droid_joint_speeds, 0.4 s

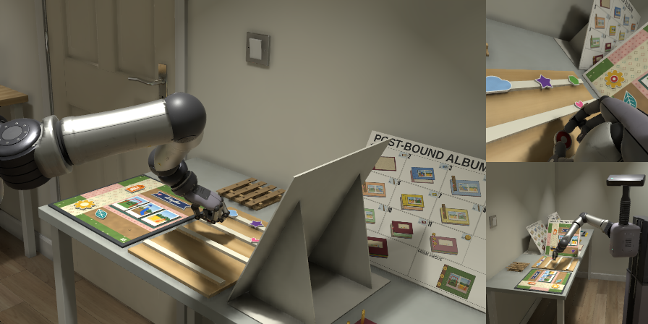R joints 117 56 33 109 54 71 -31, 496 -325 849, 26 4 -96, 17 -99 0, 8, tips 15 25 90, 15 54 92, 6 37 54, -8 35 49. Torso joints 760. Base. Camera -723 -888 1509, 87 35 -35, 38 -92 3

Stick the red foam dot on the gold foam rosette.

[-0.23, -0.64, 0.32, -0.02, 0.33, 0.27, 0.44, 0.95, -0.001, -0.003, 0.002, -0.001, 0.002, 0.000, 0.000, 0.000, 0.004, 0.000, 0.001, 0.003, 0.000, 0.000, 0.000, 0.000]
